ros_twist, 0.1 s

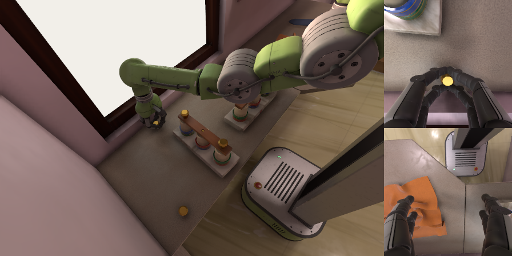R 233 -202 138, 0 0 -100, 0 100 0, 126, tips 18 -74 147, 18 74 147, -18 74 147, -18 -74 147. L 563 414 23, 0 0 -100, -1 100 0, 0, tips 19 3 146, 18 -7 147, -18 -5 146, -18 5 146. Base. Camera 111 602 603, 45 -37 -81, -72 -69 -9

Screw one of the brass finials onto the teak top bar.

right_twist: {linear: {x: 0.003, y: 0.003, z: 0.000}, angular: {x: 0.00, y: 0.00, z: 0.00}}
right_gripper: {position: 0.126}
right_thumb: {thumb_x: 0.000, thumb_y: 0.000, thumb_z: 0.000}
right_index: {index_x: 0.000, index_y: 0.000, index_z: 0.000}
right_middle: {middle_x: 0.000, middle_y: 0.000, middle_z: 0.000}
right_ring: {ring_x: 0.000, ring_y: 0.000, ring_z: 0.000}
left_twist: {linear: {x: -0.015, y: -0.025, z: 0.072}, angular: {x: 0.00, y: 0.00, z: 0.00}}
left_gripper: {position: 0.000}
left_thumb: {thumb_x: 0.000, thumb_y: 0.029, thumb_z: 0.037}
left_index: {index_x: 0.000, index_y: -0.029, index_z: 0.058}
left_middle: {middle_x: 0.000, middle_y: -0.033, middle_z: 0.056}
left_ring: {ring_x: 0.000, ring_y: 0.034, ring_z: 0.056}
cmd_vel: {linear: {x: 0.000, y: 0.000}, angular: {z: 0.00}}
